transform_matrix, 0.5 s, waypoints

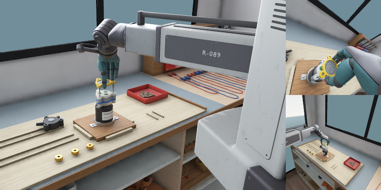R 623 320 197, 0 -1 -100, 97 -24 1, 52, tips 15 13 123, 22 81 123, 4 79 123, -12 72 120, -27 74 108. Base. Camera -399 533 572, 87 -31 -38, -32 -95 3
matrix: 0.238 0.971 0.004 0.623 0.971 -0.238 -0.012 0.320 -0.011 0.007 -1.000 0.197; gripper: 0.052; thumb: 0.015 0.013 0.123; index: 0.022 0.081 0.123; middle: 0.004 0.079 0.123; ring: -0.012 0.072 0.120; little: -0.027 0.074 0.108
base: 0.000 0.000 0.000

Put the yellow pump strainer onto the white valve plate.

matrix: 0.238 0.971 0.004 0.623 0.971 -0.238 -0.012 0.320 -0.011 0.007 -1.000 0.168; gripper: 0.037; thumb: 0.016 0.030 0.119; index: 0.021 0.068 0.122; middle: 0.005 0.071 0.121
